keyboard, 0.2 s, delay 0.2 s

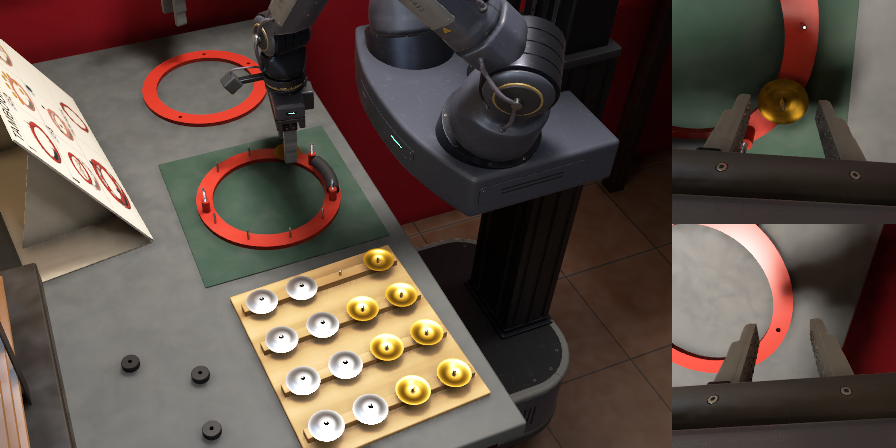R -302 855 1434, 0 100 0, -56 0 83, 44. L -79 931 1140, 0 100 0, -20 0 98, 56. Camera 1766, 0 70 71, 100 0 0

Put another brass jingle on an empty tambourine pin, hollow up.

L> d17 r18 s29 q2
